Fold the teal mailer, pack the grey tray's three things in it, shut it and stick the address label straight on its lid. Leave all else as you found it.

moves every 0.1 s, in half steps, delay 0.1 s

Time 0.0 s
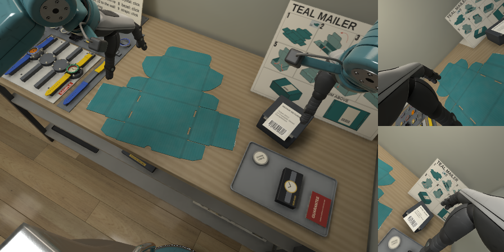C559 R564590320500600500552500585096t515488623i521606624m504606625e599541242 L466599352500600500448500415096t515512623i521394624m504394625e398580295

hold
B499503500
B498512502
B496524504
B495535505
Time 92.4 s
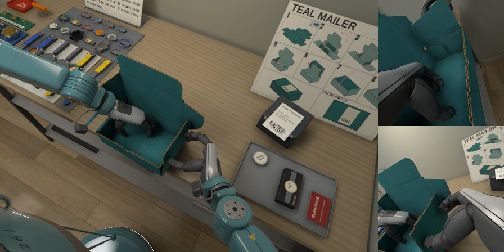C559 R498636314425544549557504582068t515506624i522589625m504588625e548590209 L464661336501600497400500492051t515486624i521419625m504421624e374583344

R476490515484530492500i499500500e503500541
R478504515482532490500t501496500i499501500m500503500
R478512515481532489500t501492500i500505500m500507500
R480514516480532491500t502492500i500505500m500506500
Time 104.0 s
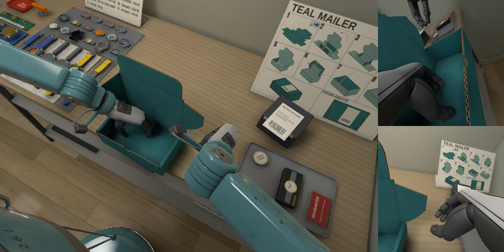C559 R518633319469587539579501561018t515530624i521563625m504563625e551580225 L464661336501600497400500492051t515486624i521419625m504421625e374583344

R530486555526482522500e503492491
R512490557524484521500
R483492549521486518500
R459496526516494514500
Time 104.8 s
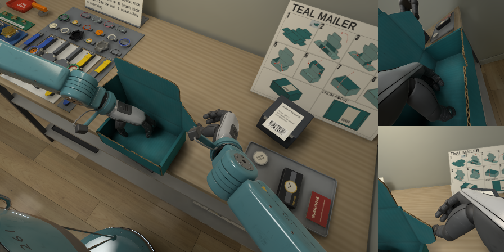C559 R511629326451567556575500566016t513532624i521563625m504563625e550585220 L464661336501600497400500492052t515486624i521419625m504421624e374583344

R448502480500538500500t503498501
R453500490500540500500e474548550
R454500499500540500500t503497501e466550567
R458498506500540500500e456552578
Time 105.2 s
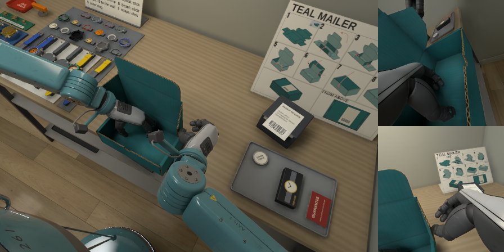C559 R503629323466567566589500546016t514532624i521563625m504563625e547593225 L464661336501600497400500492052t515486624i521419625m504420625e374583344

R461500514500540500500t503496501e448552581
R467498516500538500500
R474498514500530500500t502496501
R484498509500518500500t501496501
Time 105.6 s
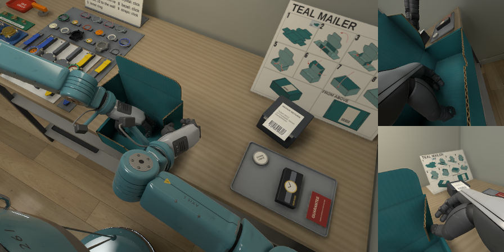C559 R496628325485567573598500521017t516531624i521563625m504563625e537603241 L464661336501600497400500492052t515486624i521419625m504420625e374583344

R495500502498506499500t501496501
R507502487492496499500
R515502469486484497500
R520500456480476495500t500498500
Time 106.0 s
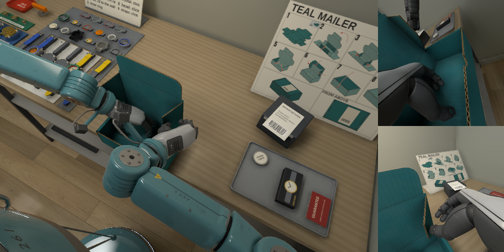C559 R496629323486571569598500521019t517529625i521563625m504563625e536604242 L464661336501600496400500492051t515486624i521419625m504420625e374583344

R521502452475474493500
R518504460475476491500t499500500e539458463
R516504472481480493500t499502499
R511504481487486495500
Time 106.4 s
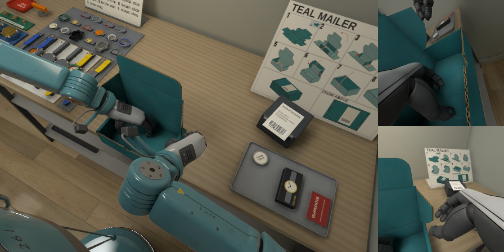C559 R500629313479581554593499537020t516528625i521563625m504563625e544596234 L464661336501600497400500492051t515486624i521419625m504420625e374583344

hold
Rt499501500
R501500503
hold
Rt500498500i500503500m500503500
R508502501497502501500t500492500i500509500m500509500 L494516500
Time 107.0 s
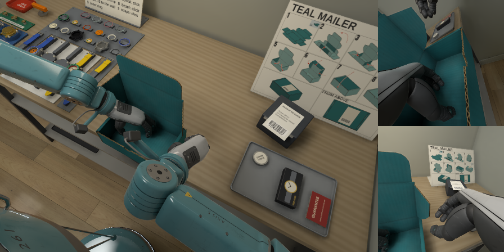C559 R500629312478583551592500540018t515530624i521563625m504563625e545595232 L464661336501600497400500492051t515486624i521419625m504420625e374583344

R517504500496506501500t500486500i500514500m500514500 L494506500
R527504497494510500500t500483500i500517500m500517500 L496490501501498496500
R534504495492512499500t500482500i500518500m500518500 L500472500505494493500
R537504492491512501500t500487500 L507470498513488488500t500502500i500499500m500499500
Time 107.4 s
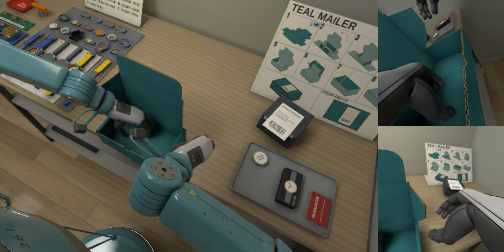C559 R505630311480585549594501535048t515515624i521579626m504579625e545594231 L464659336502600497400502491054t515487625i521419625m504418625e372583344

R539504490491512501500 L511484498519482483500
R539506492492512499500 L515496499522480480500
R538506494490512499500 L516500502522478478500
R539506492490512499500 L517500506522480480500
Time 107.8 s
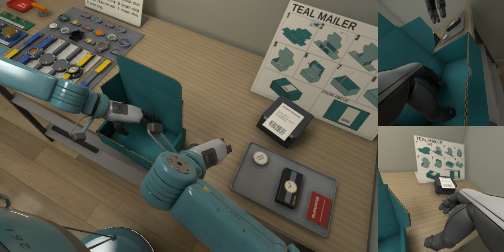C559 R513631309484588545596503527068t515505624i521588625m504589625e547592229 L467656336513598511403516479056t515488625i521418625m504418625e367594340

R541504493492512499500e506484496 L519498513519484483500
R539504492491512501500 L521500524512490489500
R539506492489512500500 L524502536
R539506492490512499500 L523502542e523488508
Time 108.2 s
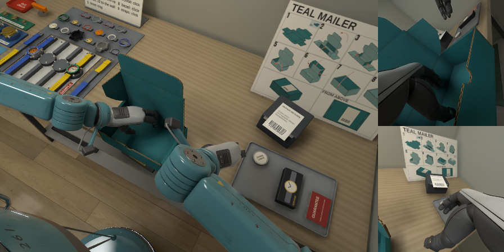C559 R520632308488590541598505519068t515505624i521588625m504589625e548590227 L470655340521595523408527472056t515488625i521418625m504418625e368600337

R539506492492514499500 L523500542e522484510
R539506492492514499500 L520500534e519488507
R538506494492512499500 L513498524e513492505
R538504494489512500500 L501492504500498500500e503494503
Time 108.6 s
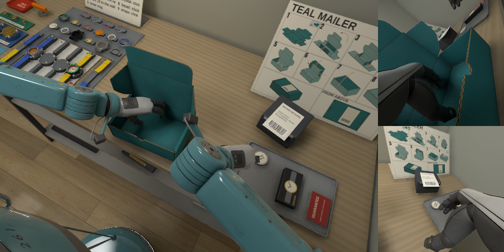C559 R530634306492593535600505508068t515505624i521588625m504589625e549588226 L475656349521595524408528472056t515488625i521418625m504418625e373597339

R539504492489512500500 L492484487499498502500
R539504492492512499500 L483474481493504508500
R539506492492512499500 L481466483485510514500
R541506493492512499500 L479462486479516518500
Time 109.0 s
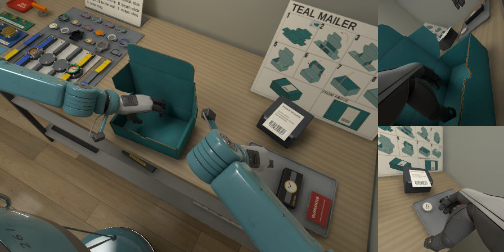C559 R538635304495595529600506499068t515505624i521588625m504589625e549587226 L473651346518596520407523472056t515488625i521418625m504418625e371591342

R538506494490512499500 L481460489476520519500
R539504492490512499500 L477460492476520519500
R539504492492512499500 L475462491478516515500
R539506492491514501500 L466468488483502507500e478458507
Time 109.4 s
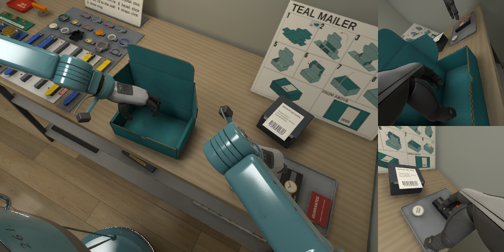C559 R547636302498597523599505489068t515505624i521588625m504589625e549586226 L468643343507600503402507483056t515488625i521418625m504418625e371576346

R538506494491514501500 L457478483491486497500e451488500
R538504494492512499500 L447486482497474490500
R539504492490512499500 L443488482499468485500t500502500i500498500m500498500
R539504492490512499500e500492511 L436486495504468482500t500508500i500492500m500492500
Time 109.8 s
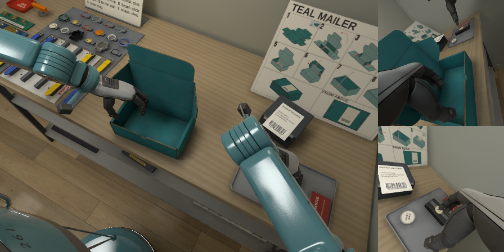C559 R554637301499598518598505481068t515505624i521588625m504589625e549586227 L460639340508600498404508474056t515488625i521418625m504418625e363575346

R539506492492512499500 L428482511508468482500t500513500i500487500m500487500
R539506492492512499500 L421480527515470482500t500517500i500484500m500484500
R538504494490512499500 L417478537517470483500t500517498i500487500m500483500
R538504494490512499500 L415478542517472483500
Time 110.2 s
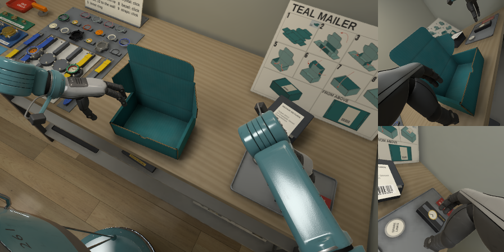C559 R563638299501600510596502471068t515505624i521588625m504589625e549585230 L444634343523597509416525452086t515504625i522402625m504403625e338581337

R541506493492512499500 L413478542519472483500i500494499
R541506493492512499500 L413478542519472483500
R538506494492512499500 L418478541519472483500
R532504494492510499500 L431482533515476486500
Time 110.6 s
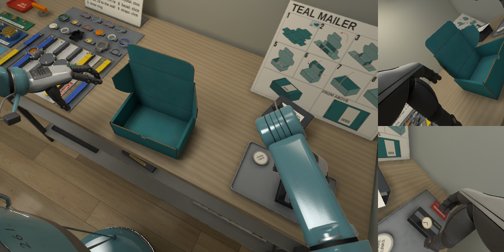C559 R572639297501600503593500462068t515505624i521588625m504589625e548585233 L425629353531591527432542440096t515512623i522396625m504394625e320578325

R523502495494508500500 L449486525510482489500
R513502498 L474492514506490494500
R504502499 L492498506
hold
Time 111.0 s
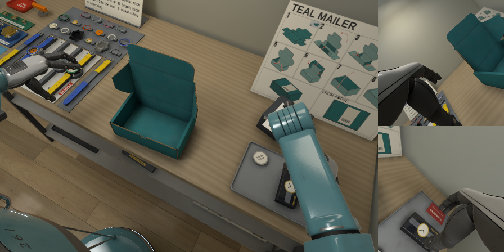C559 R576640296501600499591499458068t515505624i521588625m504589625e548585235 L417626357534587537442550436096t515512623i521396625m504394625e316576321

hold
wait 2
R501500498
hold
hold
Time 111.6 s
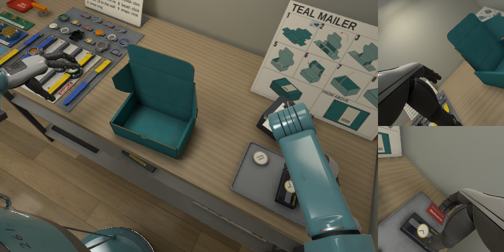C559 R576640296501600499591498458068t515505624i521588625m504589625e548585234 L417627358534587537442550436096t515512623i522396625m504394625e316576321

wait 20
R499522497
R499548497
R498570499498498499500e490522505
R500578500e488524509
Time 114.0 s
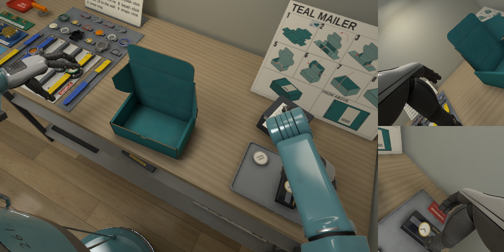C559 R576645296501600499591499458068t515505624i521588625m504589625e547587234 L417627358534587537442550436096t515512623i522396625m504394625e316576321

R500564500501498498500
R501542498t500503500i500497500m500497500
R500520500t500505500i500495500m500495500
R500510500t500505500
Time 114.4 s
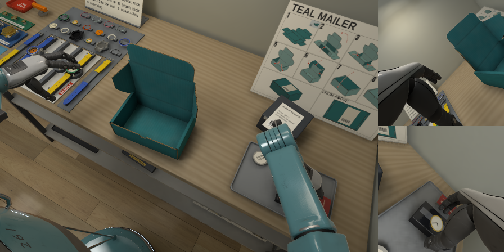C559 R576658296502600499591498459066t515506624i521587625m504588625e545592236 L417627358534587537442550436096t515512623i522396625m504394625e316576321

Rt500505500i500495500m500495500
R500500500t500504500i500495500m500495500
Rt500504500i500495500m500495500
Rt500504500i500495500m500495500
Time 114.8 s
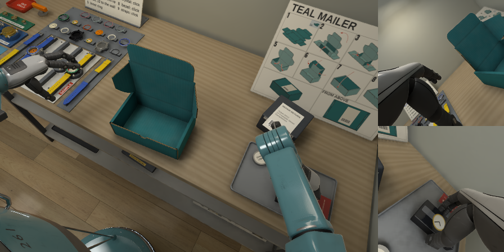C559 R576659296502600499591498459054t515512624i521581625m504581625e545592236 L417627358534587537442550436096t515512623i522396625m504394625e316576321

Rt500504500i500495500m500495500
Rt500499500i500495500m500495500
Rt500501500i500499500m500501500
Rt500507500i500497500m499500500
Rt501513499i500495499m500499500
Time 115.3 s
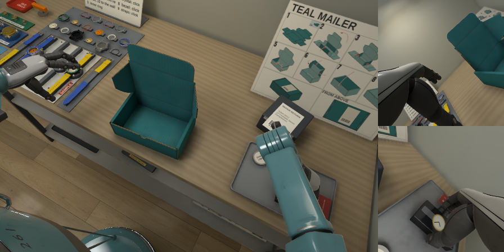C559 R576659296502600499591498459049t515513625i521577626m504578625e545592236 L417627358534587537442550436096t515512623i522396625m504394625e316576321

Rt501515498i500492499m500496499
Rt501513498
Rt501514498i499490498m500494499
hold
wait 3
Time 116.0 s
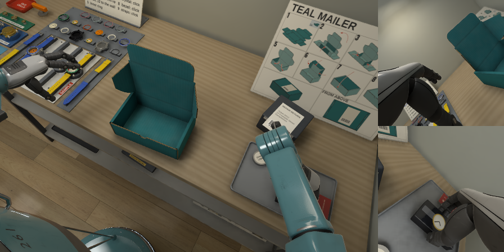C559 R576659296502600499591498459047t515515624i521577625m504577625e545592236 L417627358534587537442550436096t515512623i522396625m504394625e316576321

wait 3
R500484500
R500462500
R500432500
R493412502500498500500
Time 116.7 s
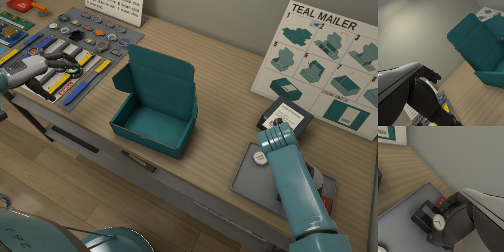C559 R576651296502600499591497459047t515514624i521577625m504577625e546589235 L417627358534587537442550436096t515512623i522396625m504394625e316576321

R470420507500492500500
R442444514500482500500e508478496
R414470521499474502500e501492503
R397486528499468502500e495504513
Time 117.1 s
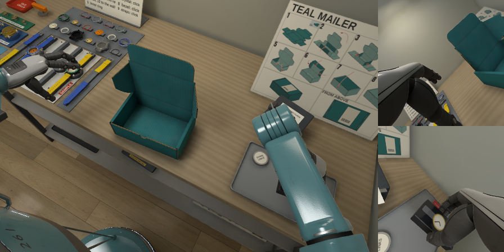C559 R565638298503600500595498470047t515514624i521577625m504577625e548585234 L417627358534586537442550436096t515512623i522396625m504394625e316576321

R388496529497466501500e490510522
R388498529498466499500e488512530
R388496529500466500500e484514535
R389496527499464502500e482510540
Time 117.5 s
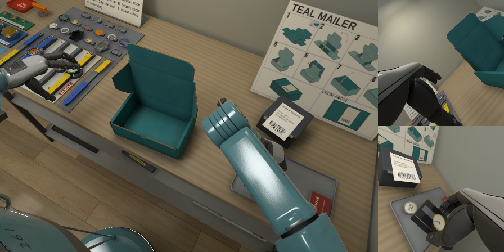C559 R541637304503600500600497495047t515514624i521577625m504577625e545587240 L417627358534587537442550436096t515512623i522396625m504394625e316576321

R389496527499464502500e483494549
R388498529500466500500e481474561
R389498533500466500500e478462569
R391498538499464502500e469456576
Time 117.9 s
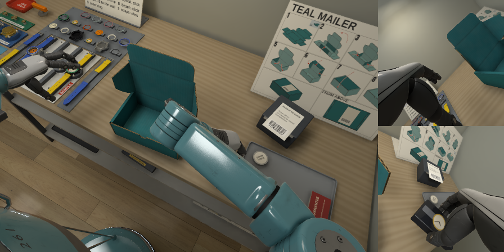C559 R517637311503600501598497521047t515514624i521577625m504577625e541583252 L417626358534586537442550436096t515512623i522396625m504394625e316576321

R394498541499464502500e460456577
R396498544499464502500t500514498i500490499e451470572
R397498547499464502500e446490564
R403500549500466500500e444500557
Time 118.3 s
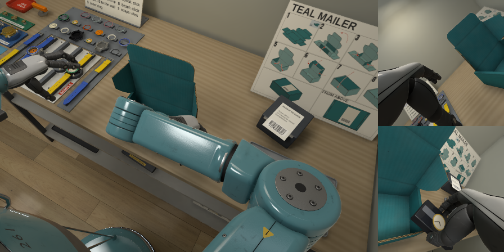C559 R497637318502600500590498543047t515514624i521577625m504577625e534577264 L417627358534587537442550436096t515512623i522396625m504394625e316576321

R430502567502468501500e453498545
R461506582502472501500e460494535
R486506578501478503500
R499504563499484502500
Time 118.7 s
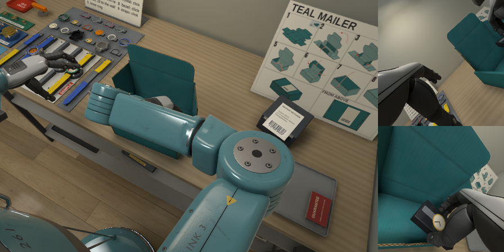C559 R484638335502600501577498563047t515514624i521577625m504577625e522576276 L417627358534587537442550436096t515512623i522396625m504394625e316576321

R505502535
R504500512502498501500
R502500501
hold
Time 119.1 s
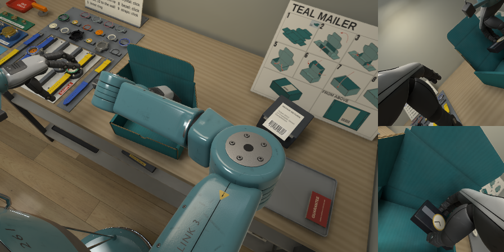C559 R485638339502600501575498566047t515514624i521577625m504577625e521576277 L417627358534587537442550436096t515512623i522396625m504394625e316576321

hold
hold
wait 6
R500516500
R497534501
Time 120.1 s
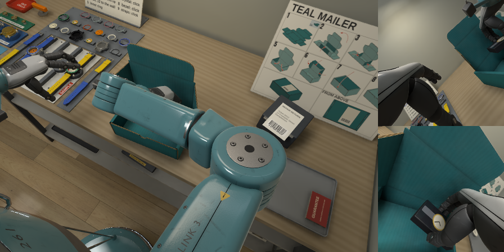C559 R485638339502600502575498566047t515514624i521577625m504577625e521577276 L417627358534587537442550436096t515512623i522396625m504394625e316576321

R497552501
R498562499
R501562498e487528500
R500556500
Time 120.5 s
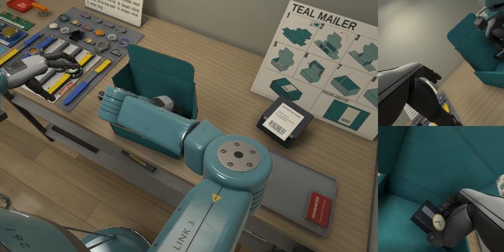C559 R484652339502600501575498566047t515514624i521577625m504577625e518584276 L417627358534587537442550436096t515512623i522396625m504394625e316576321

R500540500
R500528500
R500516500
R500510500t501511499i500493499m500496499
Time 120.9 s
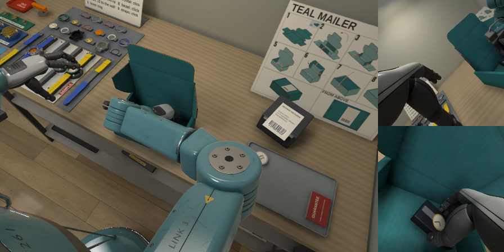C559 R484658339502600501575498566047t515514624i521577625m504577625e517587276 L417627358534587537442550436096t515512623i522396625m504394625e316576321

Rt500504500i500498500m500499500
Rt500499500i500501500m500501500
Rt500499500m500502500
Rt500498500i500502500m500502500
Rt500498500i500502500m500503500
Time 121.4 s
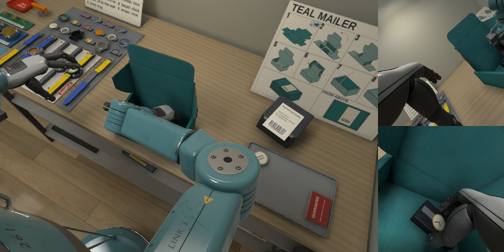C559 R484659339501600501575498566051t515512625i521578626m504579625e517587276 L417627358534587537442550436096t515512623i522396625m504394625e316576321

Rt500496500i500506500m500505500
Rt500498500i500505500m500504500
Ri500503500
hold
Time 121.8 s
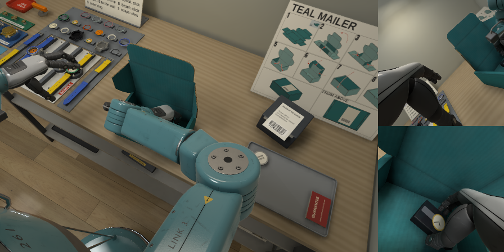C559 R485659339502600502575498566058t515510625i521583626m504583625e517587276 L417627358534587537442550436096t515512623i522396625m504394625e316576321

Rt500501500
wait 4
R500478500
R500450500
R499422497e518456504
R500410489t501497500i500503500m500503500e520446503
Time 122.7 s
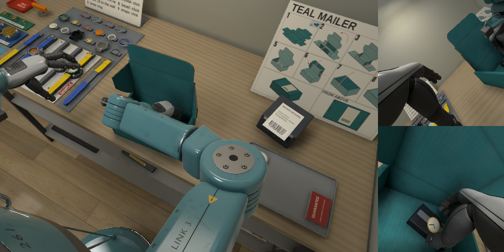C559 R484649339501600502575498566058t515510625i521583626m504583625e519583276 L417627358534587537442550436096t515512623i522396625m504394625e316576321

R498424463498498499500t501491500i500508500m500509500
R500448434498496499500t500486500i500514500m500514500
R517472421500494500500t500488500m500512500
R540488423500492500500
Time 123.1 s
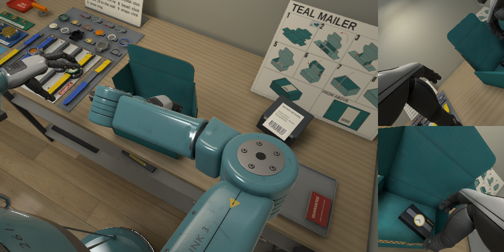C559 R486637328502600502573497568083t515498625i521596626m504596626e527576271 L417627358534587537442550436096t515512623i522396625m504394625e316576321

R569498437498490499500e571484430
R592500449498488499500e574474416
R603500455500488500500
R602500457500490500500
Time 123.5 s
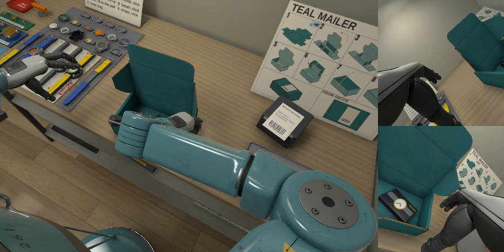C559 R500637317502600502568497573087t515495625i521598626m504598625e539573259 L417627358534587537442550436096t515512623i522396625m504394625e316576321

R602500457498490499500
R604502458498490499500e540482393
R603504460500492500500e531482394
R604504462500492500500e521484397
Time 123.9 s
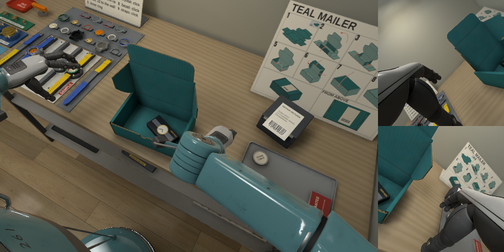C559 R525637307502600502562497578087t515495625i521598626m504598625e552569231 L417627358534586537442550436096t515512623i522396625m504394625e316576321

R604504462500492500500e513488403
R604504462500492500500e506488411
R605504460500492500500
R605504460500492500500
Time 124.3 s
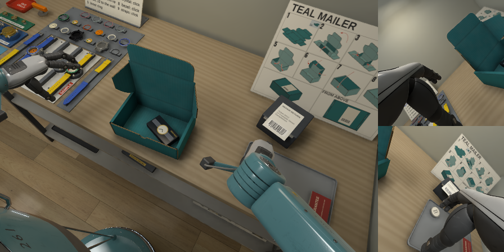C559 R547638299501600502557498582087t515495625i521598626m504598625e554566211 L417627358534586537442550436096t515512623i522396625m504394625e316576321

R604504462500492500500
R604504462500492500500
R604504462500494500500
R604504462501494498500
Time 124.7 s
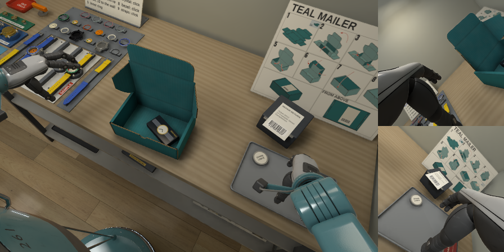C559 R569639291501600502552498585087t515495625i521598626m504598625e552566201 L417627358534587537442550436096t515512623i522396625m504394625e316576321

R604502462501492498500
R600504463500492500500
R583502468500494500500
R559502478501494498500
